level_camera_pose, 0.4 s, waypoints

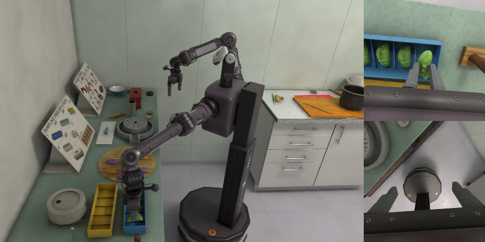R -1 812 1816, 0 100 0, 54 0 84, 110. L -143 973 874, 0 100 0, 13 0 -99, 20. Base. Camera 1055, 3 50 87, 100 -6 0
R500703704500600500554500584110 L464743469500600500513500401020 B500500500

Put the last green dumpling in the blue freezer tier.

L464753469500600500508500400019
